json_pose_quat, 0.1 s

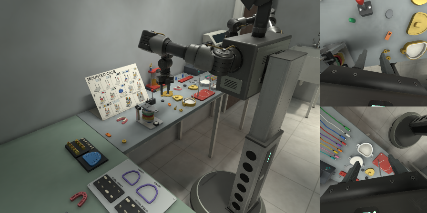R 435 -367 251, 0 0 -100, -85 53 0, 81. L 512 209 136, -1 1 -100, -31 -95 -1, 38. Base. Camera -458 1040 755, 67 -55 -50, -63 -78 0
{"right": {"position": [0.435, -0.367, 0.251], "rotation": [0.001, -0.483, 0.876, -0.001], "gripper": 0.081}, "left": {"position": [0.512, 0.209, 0.136], "rotation": [0.003, -0.988, 0.156, 0.004], "gripper": 0.038}, "base": [0.000, 0.000, 0.000]}

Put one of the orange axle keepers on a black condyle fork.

{"right": {"position": [0.435, -0.368, 0.251], "rotation": [0.001, -0.483, 0.876, 0.000]}, "left": {"position": [0.529, 0.160, 0.094], "rotation": [0.002, -0.976, 0.216, 0.000]}}
